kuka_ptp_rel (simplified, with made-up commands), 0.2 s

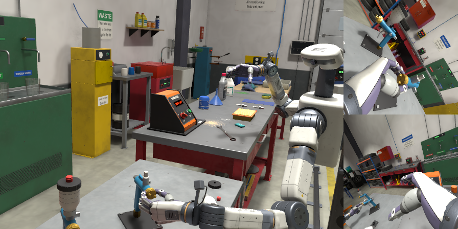R joints 66 49 -24 126 85 -58 74, 451 -77 470, -1 90 -43, 94 16 31, 96, tips 15 -12 123, 21 106 124, 4 106 125, -13 107 122, -28 104 102. L joints -7 38 59 76 97 -55 30, 440 698 152, 85 -53 0, -52 -84 16, 27, tips 15 -25 124, 24 -67 125, 6 -68 125, -10 -41 57, -22 -41 51. Torso joints 608. Base. Camera -90 1501 654, 49 -84 -24, -86 -51 5

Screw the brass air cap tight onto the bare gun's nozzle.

L: PTP_REL {A1 7.66, A2 -2.96, A3 3.72, A4 -6.48, A5 7.08, A6 -4.97, A7 -27.66}
L: GRIP(12.1)
L: SET_ring({ring_x 0.1, ring_y -0.9, ring_z -1.0})
